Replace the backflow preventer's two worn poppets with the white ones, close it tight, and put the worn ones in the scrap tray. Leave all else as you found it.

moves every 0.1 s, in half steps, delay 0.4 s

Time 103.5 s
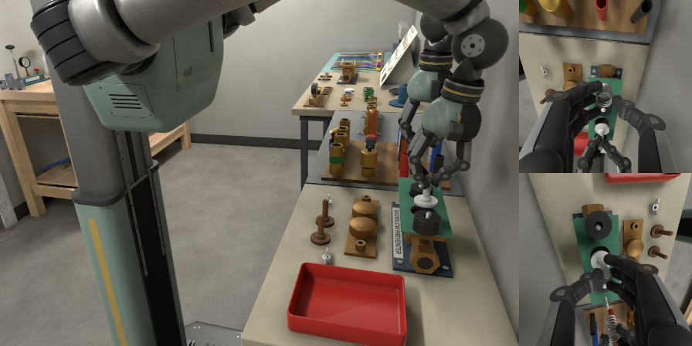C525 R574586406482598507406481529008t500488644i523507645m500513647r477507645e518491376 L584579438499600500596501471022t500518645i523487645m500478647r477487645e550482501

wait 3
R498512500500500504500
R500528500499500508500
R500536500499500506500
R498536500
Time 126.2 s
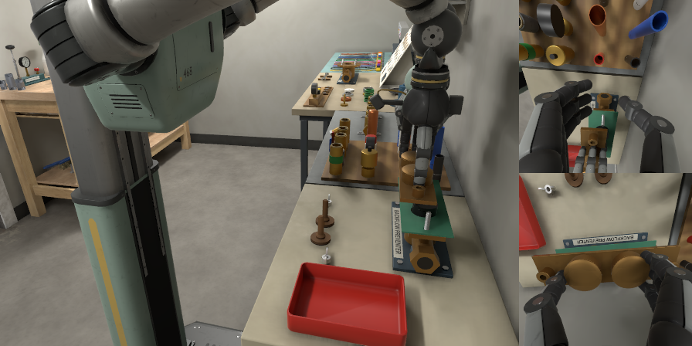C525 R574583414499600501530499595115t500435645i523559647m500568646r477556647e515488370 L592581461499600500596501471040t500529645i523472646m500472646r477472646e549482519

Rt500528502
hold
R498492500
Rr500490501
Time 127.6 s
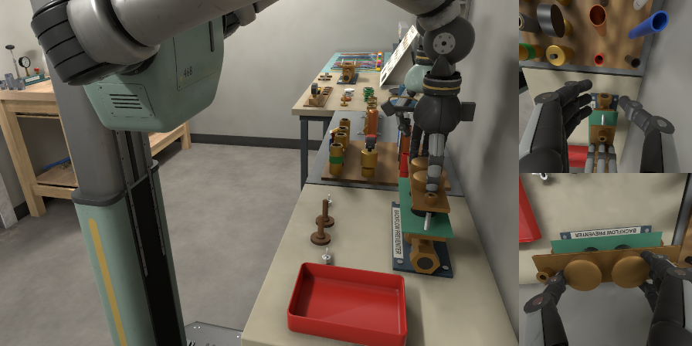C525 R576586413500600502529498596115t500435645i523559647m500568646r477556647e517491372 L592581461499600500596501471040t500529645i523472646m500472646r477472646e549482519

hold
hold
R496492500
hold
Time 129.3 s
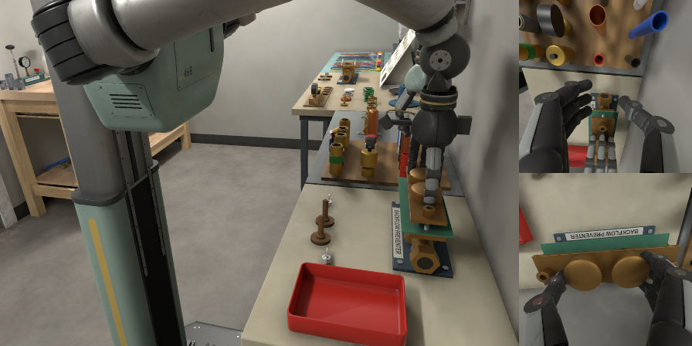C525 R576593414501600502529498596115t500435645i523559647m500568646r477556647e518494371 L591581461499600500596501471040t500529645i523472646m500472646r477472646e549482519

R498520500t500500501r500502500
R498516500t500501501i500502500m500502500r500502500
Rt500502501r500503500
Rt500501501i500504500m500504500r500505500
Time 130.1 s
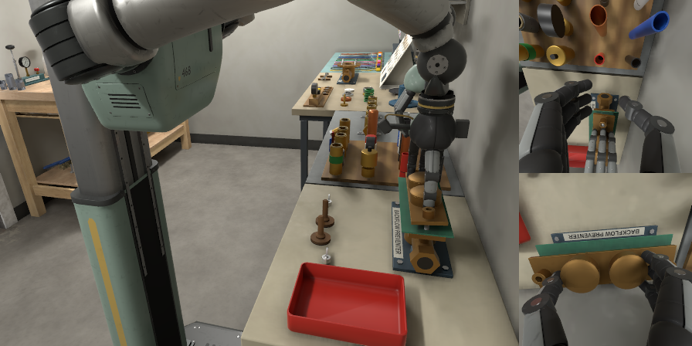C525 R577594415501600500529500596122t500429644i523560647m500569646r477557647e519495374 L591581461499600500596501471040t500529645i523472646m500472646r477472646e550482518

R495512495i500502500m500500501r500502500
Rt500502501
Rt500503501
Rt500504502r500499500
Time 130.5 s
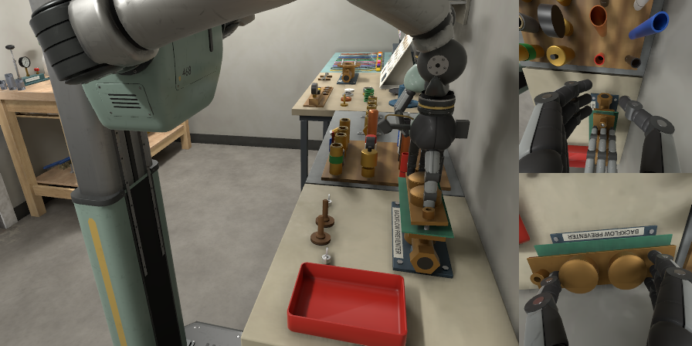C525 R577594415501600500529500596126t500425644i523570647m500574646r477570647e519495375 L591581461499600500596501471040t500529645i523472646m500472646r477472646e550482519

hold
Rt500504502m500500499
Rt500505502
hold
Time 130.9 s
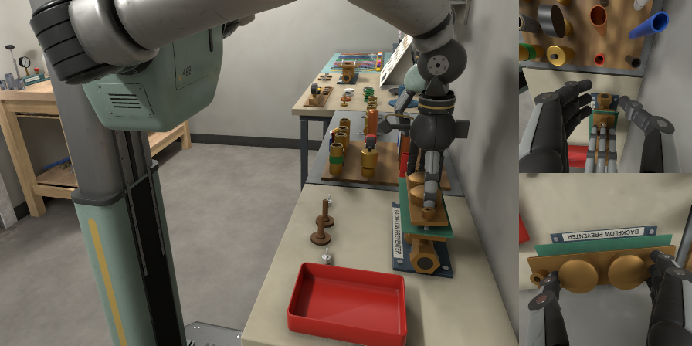C525 R577594415501600500529500596126t500424644i523572647m500574647r477572647e519495375 L591580461499600500596501471040t500529645i523472646m500472646r477472646e550482519

Rt500505502m500499500
Rt500505502
hold
R495506495t500506502m500499500
R495502495506500501500
R495496495
R494494497504500500500
hold
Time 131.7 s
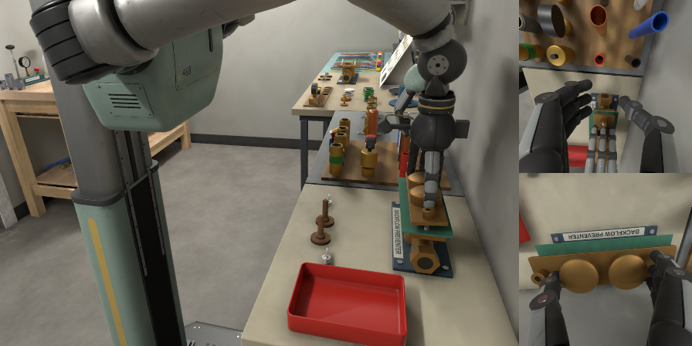C525 R577594415501600499529500596126t500424645i523572647m500573647r477572647e519495375 L591580461499600500596501471040t500529645i523472646m500472646r477472646e550482519

Rt500502501
Rt500501501
Rt500500501
Rt500499500
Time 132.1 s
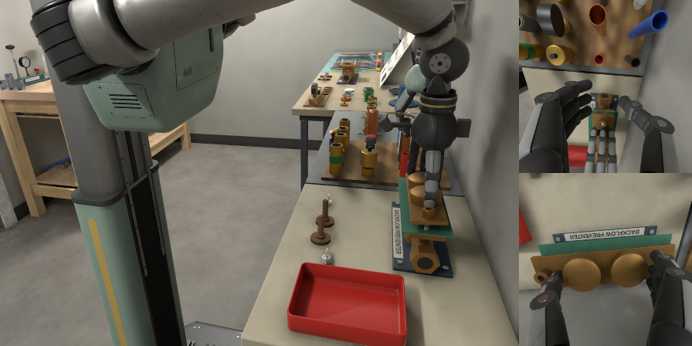C525 R577593414500600501529499596126t500428646i523572647m500572647r477572647e518495374 L591581461499600500596501471040t500529645i523472646m500472646r477472646e550482519

Rt500498499
hold
hold
Rt500499499
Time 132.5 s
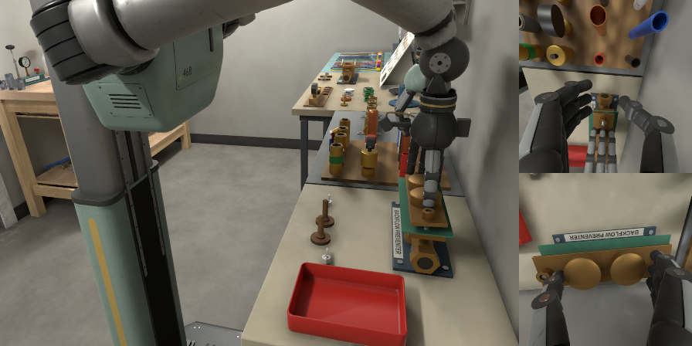C525 R576593414500600501529499596125t500429647i523572647m500572647r477572647e518495373 L591580461499600500596501471040t500529645i523472646m500472646r477472646e549482519

Rt500499499
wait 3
R498482498
R498466498
R496462500
R494466499
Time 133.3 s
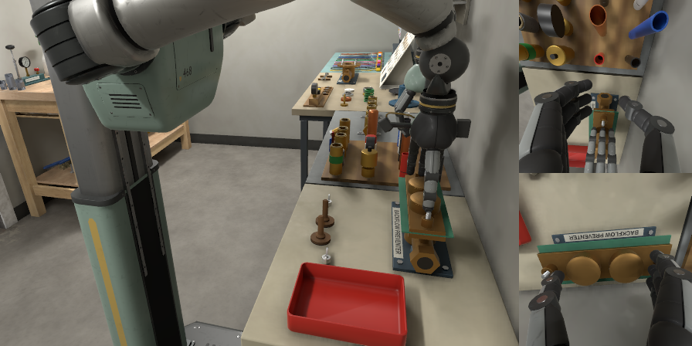C525 R576594414500600502529499596126t500427645i523572647m500572647r477572647e518495373 L591580461499600500596501471040t500529645i523472646m500472646r477472646e550482519

R496480498
hold
hold
hold
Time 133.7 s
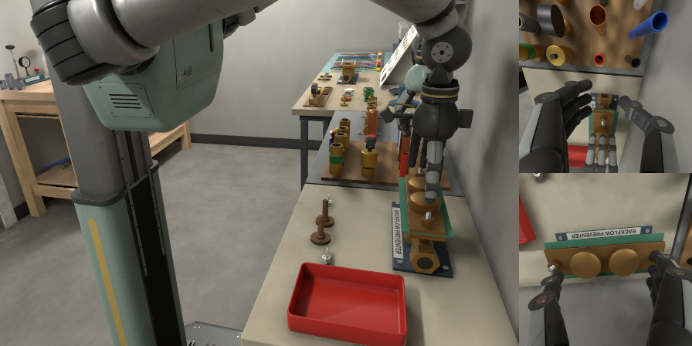C525 R577588414500600502529498596126t500426645i523572647m500572647r477572647e517492373 L591581461499600500596501471040t500529645i523472646m500472646r477472646e550482519

Lt500501500i500499500r500499500
Lt500507502i500489503m500494502r500490502
R496498500 Lt500522505i500465502m500479504r500469503
Lt500537502i500446495m500465502r500439491
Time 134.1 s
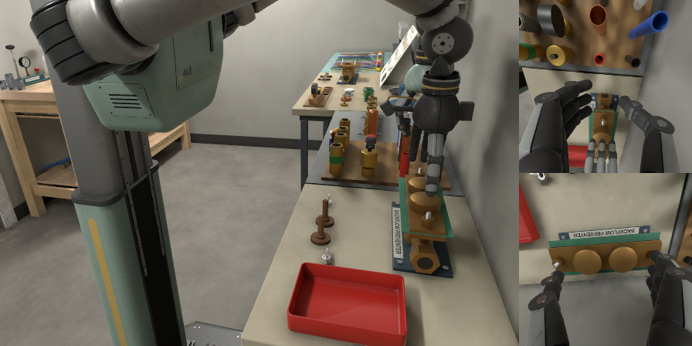C525 R577586414500600502529499596126t500426645i523572647m500572647r477572647e517490373 L591581461499600500596501471040t500529645i523472646m500472646r477472646e550482519

Lt500537500i500444486m500462499r500442487
Lt500531496i500456481m500472496r500460485
Lr500483490
Li500487490r500492494
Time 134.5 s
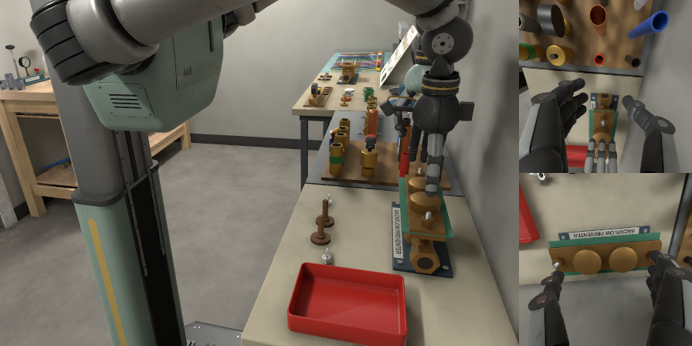C525 R576586414500600502529499596126t500426645i523572647m500572647r477572647e517490373 L591581461499600500596501471061t500540648i523453650m500460650r477455650e550482519

Lt500504498r500493494
Lr500493494
Ri500505498r500505498
Rt500499500i500515493m500501500r500515493 Lr500496496
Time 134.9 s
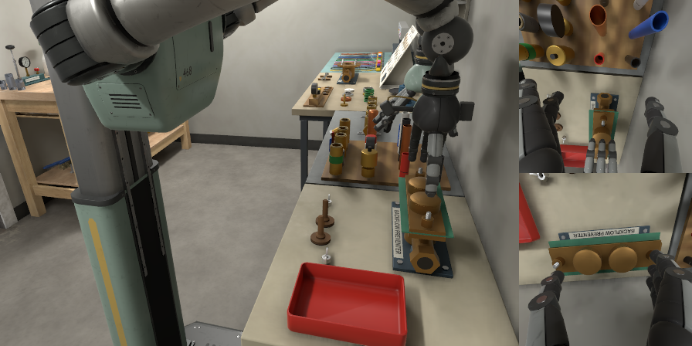C525 R576586414500600502529499596126t500426645i523572647m500572647r477572647e517490373 L591581461499600500596501471126t500573646i523401632m500428647r477407637e550482519

Rt500498500i500520490m500502500r500520490
Ri500522488r500522488 Lr500495496
Ri500516490r500516490
hold
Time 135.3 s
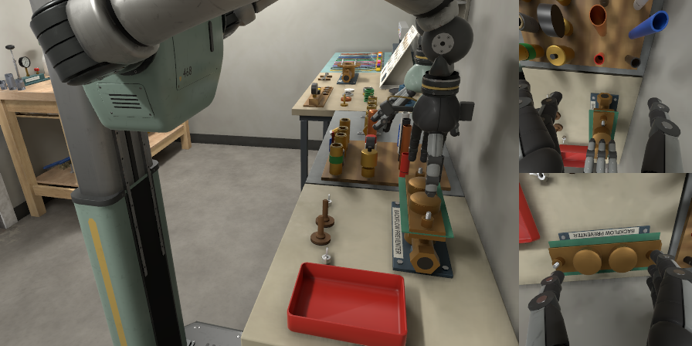C525 R576586414500600502529499596126t500426645i523574646m500572647r477574646e517490373 L591581461499600500596501471126t500575645i523398629m500427647r477404635e550482519

Ri500507494r500507494 Lr500496496
hold
R494498497500498500500t500502500m500498500
R479500492500486500500t500505500m500495500
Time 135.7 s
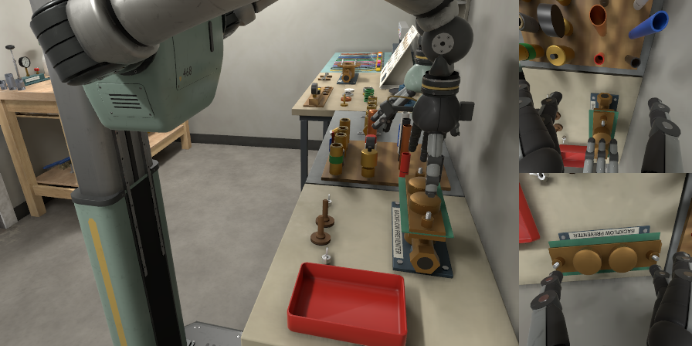C525 R576586414500600502529499596126t500424645i523597634m500574647r477597634e517490373 L591581461499600500596501471126t500576645i523398629m500427647r477401632e550482519

R461500485502472500500t500508500m500492500 Lr500498498
R454500483502466500500t500510500m500490500
R452500480502466500500t500511500m500489500
R450502480502464502500t500509500m500489500 Lr500495496
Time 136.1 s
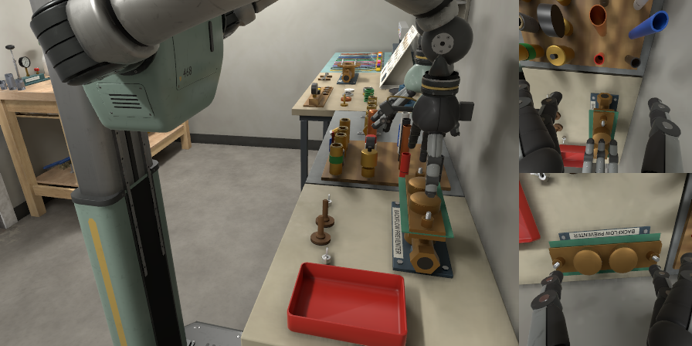C525 R576586414500600501527499596126t500425645i523602629m500573647r477602629e517490373 L591581461499600500596501471126t500576645i523398629m500427647r477401633e550482519

R452504482502464502500t500507500m500489500e481486470
R454504483502464500500t500506500m500489500e481486472
R452506480502466500500t500506500m500489500e481490470
R452506480502466502500t500507499m500489499 Lr500498498
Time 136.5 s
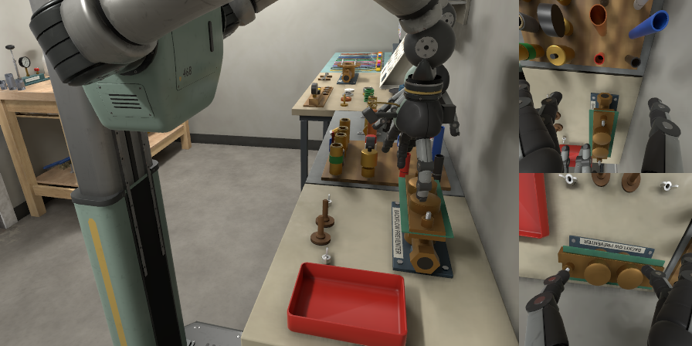C525 R566586410499600503502497600106t500437645i523602629m500561647r477603629e513488364 L591580461499600500596501471126t500576645i523398629m500427647r477403634e550482519

R452508482502464502500t500508499m500489500 L494498499t500498500m500502500
R454508483502464500500t500508499m500488500 L474500495t500494500m500505500
R454508483502466500500t500508500m500488500 L451500492502502502500t500491500m500509500
R452510482502464502500t500509500m500488500 L425502487t500489500m500510500
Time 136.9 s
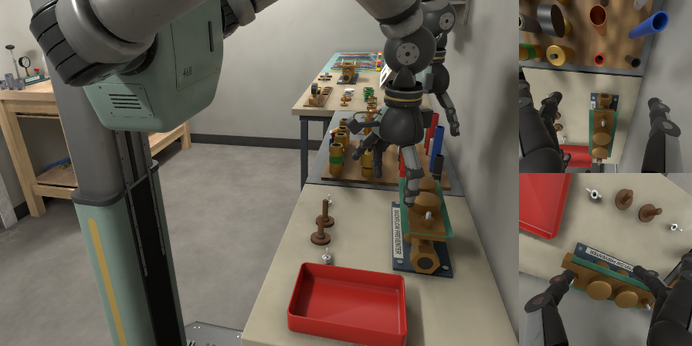C525 R555588406497600504472496596084t500444646i523602629m500546647r477603629e508484355 L591580461499600500596501471126t500576645i523398629m500427647r477399630e550482519

R454514483502464502500t500509500m500488500 L405506483t500489500m500511500e497496510
R454516483502466500500t500509500m500488500 L397514484500502504500t500491500m500511500e497498506
R456516483502466500500t500509500m500488500 L399518484t500493500m500511500
R458520483502464500500t500510500m500495500e489500487 L399526484502500504500t500494500m500511500
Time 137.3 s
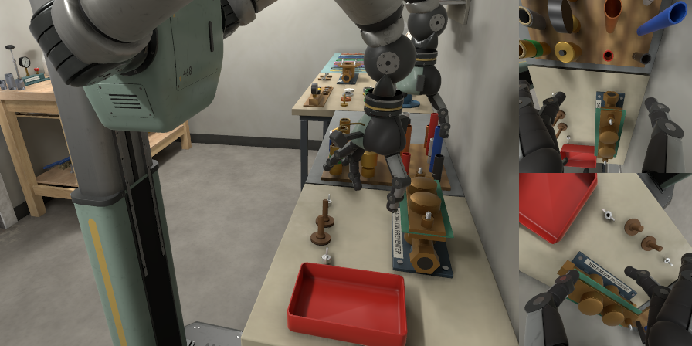C525 R546590403496600504450494586065t500452645i523602629m500535647r477603629e504483350 L584581460498600501595502470118t500569645i523398629m500434647r477400631e549482520

R459524485502464500500t500512500m500495500 L405534485502500504500t500494500m500511500
R461528485502464500500t500512500m500497500 L407544485502502504500t500493500m500512500
R463530486502466502500t500512500m500497500 L415552486502502504500t500492499m500512500
R469534488500466502500t500512500e505530489 L433564490502502504500t500491500m500512500
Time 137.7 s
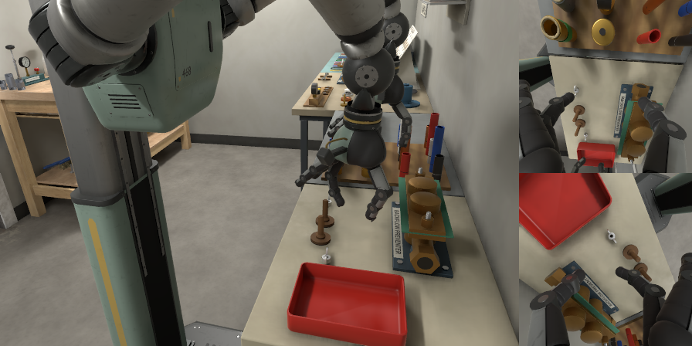C525 R536594399494600505428493569042t500461645i523602629m500521647r477603629e501483345 L563584456497600501595503469095t500559645i523398629m500447647r477400631e548481523

R475540491500466500500t500504499i500499501m500493498r500499501e508540487 L451572492t500491500m500512500
R482542496502466500500t500511496i500497503m500481492r500496503e511536493 L470564497500502502500t500491500m500512500
R490536497502472500500t500502500i500500501m500501500r500500501 L488544501t500491500m500512500
R496520500500484500500t500502500m500500501 L494522501500500502500t500491500m500512500
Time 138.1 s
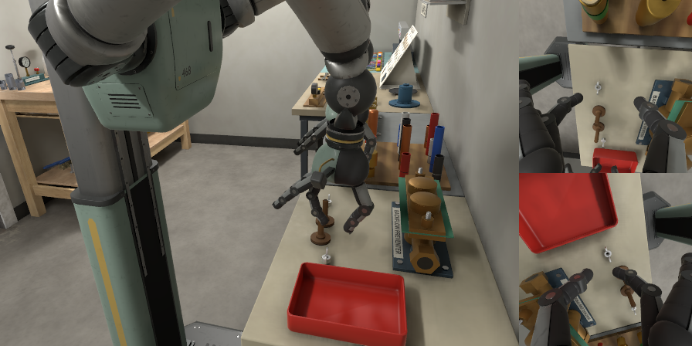C525 R528600395492600504413491548027t500474645i523602629m500518647r477603629e499484342 L544595453494600502595506468074t500552645i523398629m500460647r477400631e551486518

R496506502t500500502i500501499m500510504 L498506502t500491500m500511500
R498498502500500500500 Lt500490500m500506500
R498498502i500502498m500504501 Lt500489500m500505500
Ri500503497 Lt500488500
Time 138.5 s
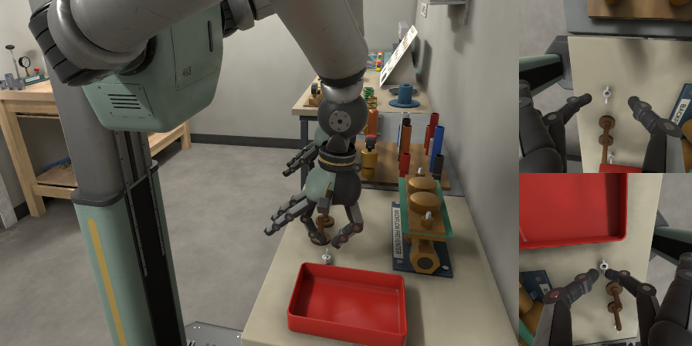C525 R525609394491600504404491526010t500481644i523602630m500509644r477601630e501491340 L538608452493600503594508467051t500543645i523398629m500473647r477400631e555495513

L498500500t500487500
Lt500493499m500502499
Li500502502m500506498r500499499
Lt500498500i500499500m500500499r500498498
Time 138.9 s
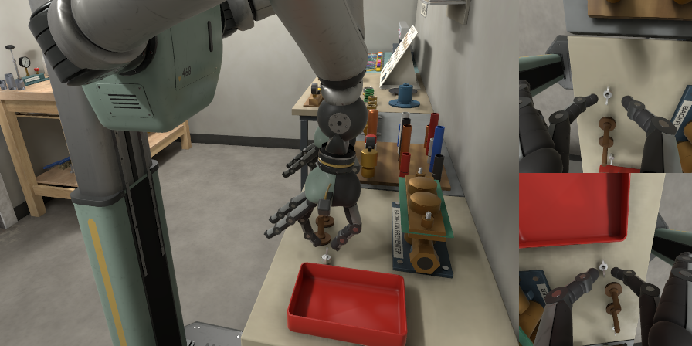C525 R525609394491600504404491526017t500481645i523600631m500516646r477602629e501492341 L538608452492600503594508467033t500532645i523398629m500482647r477400631e555496512

R500498502 Lt500495500m500499500
Lt500497499i500501500m500501499
Lt500494498i500503503m500508498r500500499
Lt500499500i500499499m500499501r500497497
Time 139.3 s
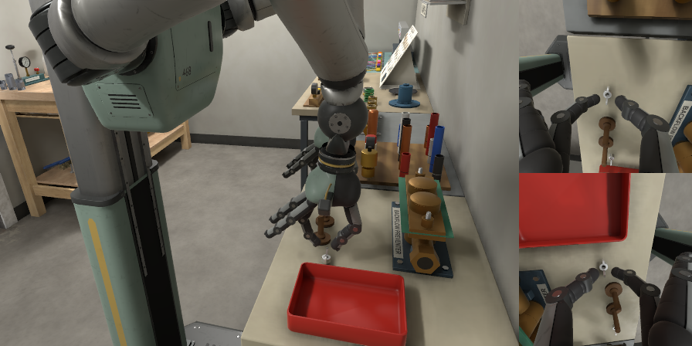C525 R525609394491600504404491526018t500481645i523600631m500516647r477602629e501492341 L538608452492600503594508468020t500524645i523398630m500486646r477400632e555496512

Lt500499500m500499501r500497497
R498508500 L498506502t500500501m500494502r500498498
R496522498 L498522502i500497497r500497498
R496532498500502500500e507542491 L498534502e505520489
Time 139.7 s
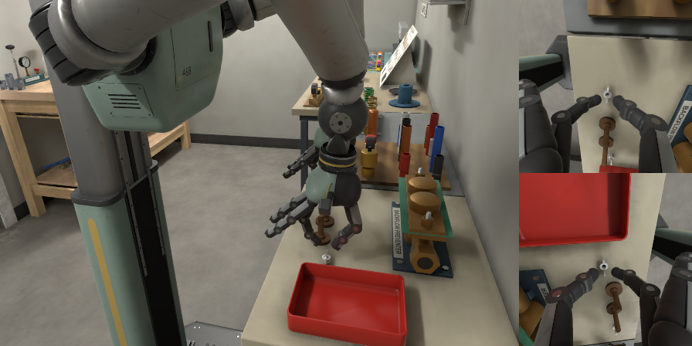C525 R526609395491600504404491526017t500481645i523600631m500516647r477602629e502492341 L538608452492600503594508467013t500519644i523401632m500488645r477402633e555496512

R498534498e507548491 L500536500m500499500
R498530500t500504500i500502498m500497500e507536495 L500530500t500497500i500498498m500504500r500496497
R498518500t500506500m500495500 L498520502t500495500m500505500
R498508502 L496510502m500505500
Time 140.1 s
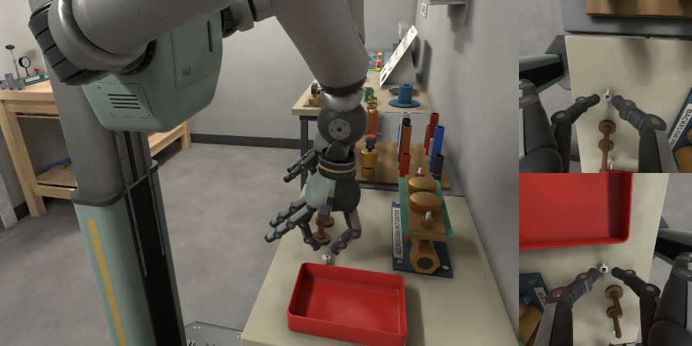C525 R525612394491600504404490526018t500481645i523600631m500516647r477602629e502494341 L538612453492600503594509467018t500519645i523400631m500484647r477402633e556498512

R498502502t500506500m500495500 Lt500495500m500505500
Rt500506500m500495500 Lt500495500m500505500
Rt500506500m500495500 Lm500505500
Rt500506500m500495500 Lt500496500m500505500
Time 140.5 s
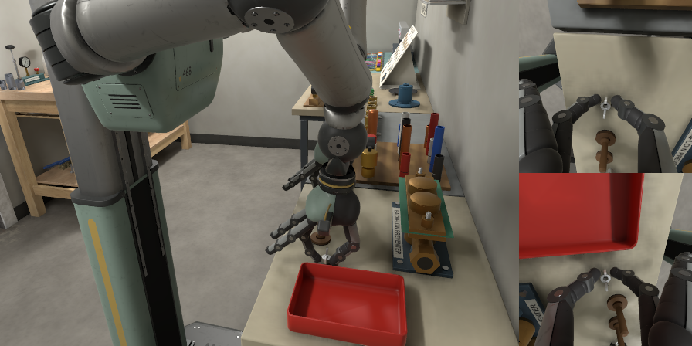C525 R525618394491600504404490527011t500484645i523600632m500514647r477602629e503501339 L538618452492600503594509468012t500516645i523400632m500486647r477398630e557502510

Rt500501499m500499499 Lt500496500m500505500
Rt500504498i500502498m500493497r500498502 Lt500499500m500502499
Ri500499501m500492496r500494505 Lt500497499i500498498m500506497r500500499
Rt500505498i500497502 Lt500497498i500501501m500507496r500503502
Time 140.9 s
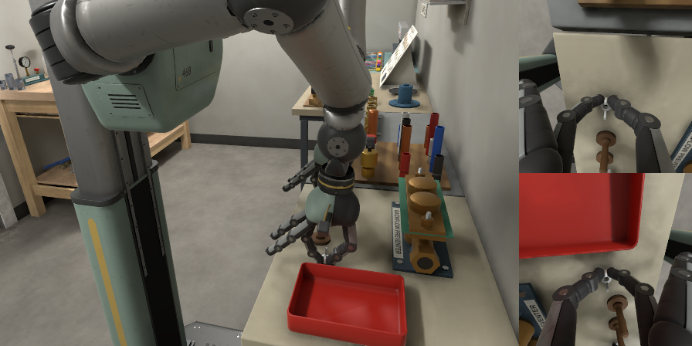C525 R525618394491600504404491527001t500490645i523600632m500509647r477602629e503501339 L538618452492600503594508467002t500512645i523400632m500491647r477399631e557502510

Ri500496503r500494505 Lt500495498i500503502m500508497r500504504
Rr500494505 Li500504503r500503503
R498490502i500495504r500494505 L498492500r500501501
R498476502i500494504r500496502 L498478500i500505504r500502501
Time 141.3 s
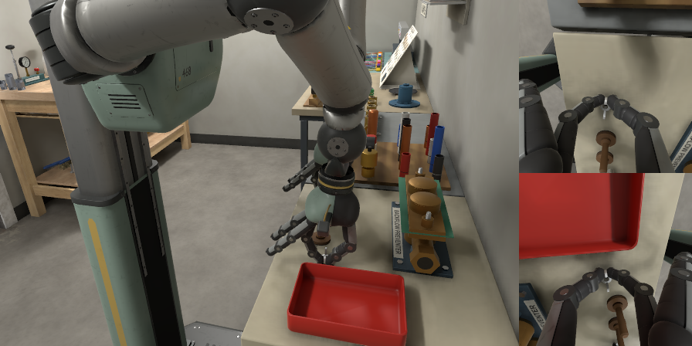C525 R525618394491600504404490527000t500491645i523598633m500508646r477599632e503501339 L538618452492600503594508467000t500511645i523401632m500493647r477400632e557502510

R500456500i500496503r500499500 L500460500
R504440498i500499501r500501499 L502446500
R516424498i500499501 L513432495500498500500i500500499r500503502
R532412498500502500500i500499500e485446508 L527420491i500499499r500505503
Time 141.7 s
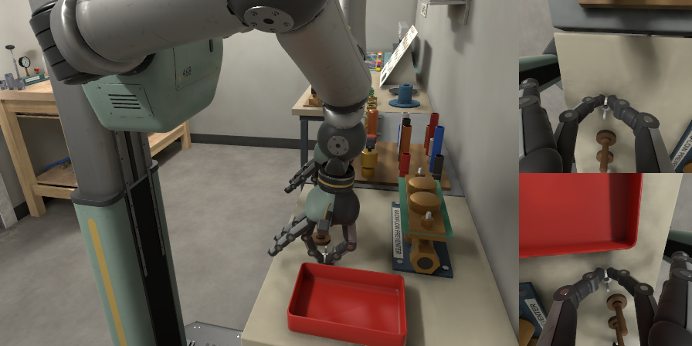C525 R525617394491600504404490527000t500491645i523594636m500508646r477593637e503501339 L538617452492600503594509467000t500510645i523405635m500493647r477405636e557502510

R553410494i500502499e490446517 L544418487500498500500
R569422492e501458526 L558426483i500503502r500504503
R584438490500502502500i500499500 L571438480
R596448489i500499501 L581446477e490470479
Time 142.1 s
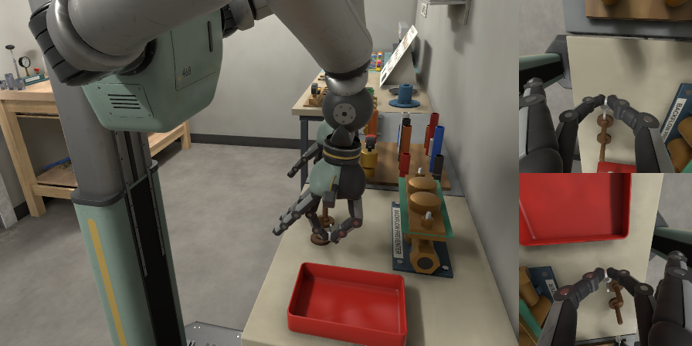C525 R528603394491600504404491527000t500491645i523591638m500508646r477589640e500493338 L540604452492600503594508468000t500510645i523409638m500493647r477407637e555495513

R596462487 L585460476500498498500e494478467
R594474487i500498501 L590468474i500502501r500499499e497488457
R582484489500502498500i500501499 L588476474
R561490493 L585480476500498500500
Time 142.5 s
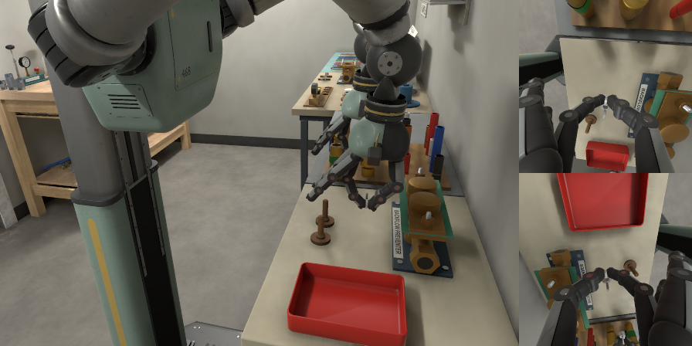C525 R545587392491599504405490528000t500491645i523591638m500508646r477590640e499484343 L554588448492600502595509469000t500510645i523410639m500493647r477412640e551485514

R537494496i500499500 L573488478i500501501r500501500
R512498497 L550494484
L529496491
Ri500497502 Li500500499r500501501
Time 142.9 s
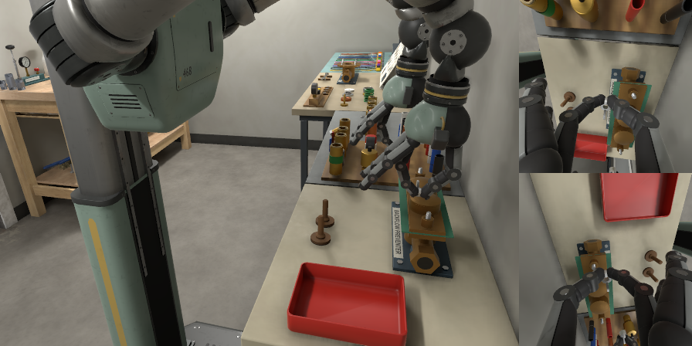C525 R565582389491599505405490529000t500491645i523590639m500508646r477590640e506483354 L574582442492600503595509470000t500510645i523412640m500493647r477412640e550482506

hold
L498498502500500498500
Li500500501
hold
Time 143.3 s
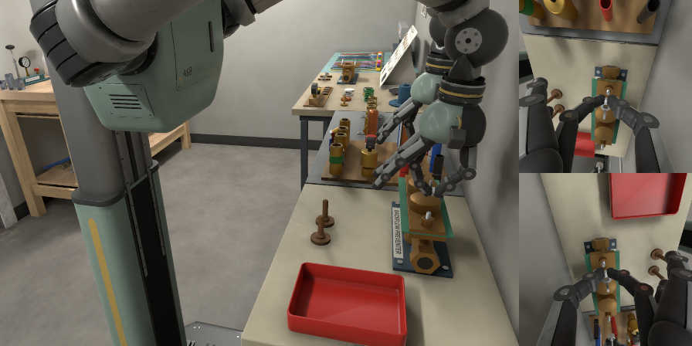C525 R568582388491600504405490529000t500491645i523589639m500508646r477590640e508483357 L585581438491600502595509471000t500510645i523413641m500493647r477413640e551483498

hold
Li500498498
Li500495496
hold
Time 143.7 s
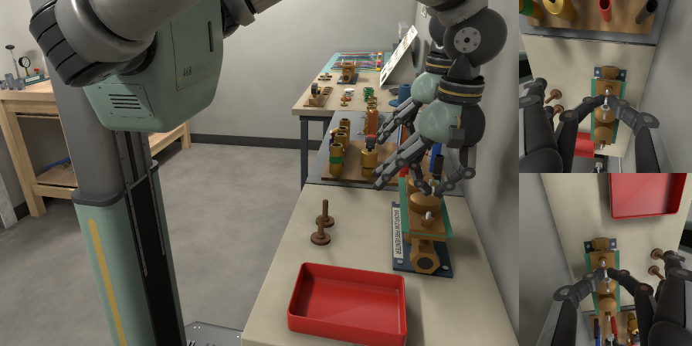C525 R568582389491600504405490529000t500491645i523587641m500508646r477590640e508483357 L585581439492600503595508470000t500510645i523412640m500493647r477413641e551483498

R498506500 L498506502498500500500i500501500
R500520498502500498500 L498520502498500504500
R500532498 L498532500498500504500
R500536498 L498536500498500502500
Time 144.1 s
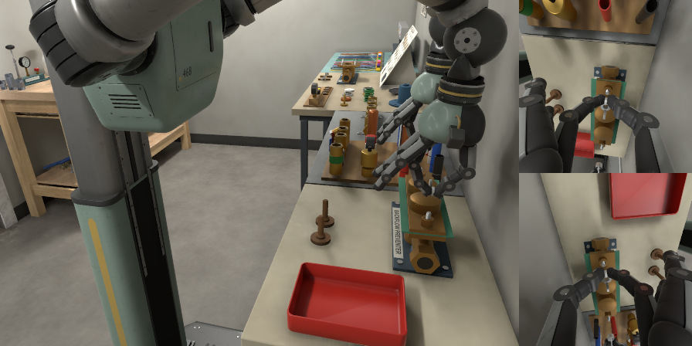C525 R568582388491600504405490529000t500491645i523587641m500508646r477590640e508483357 L585581439492600503595508470000t500510645i523410639m500493647r477413641e551483498

R498532500 L498532500
R496524502 L496524502
R496514502 L496514502
R496506500 L498506502
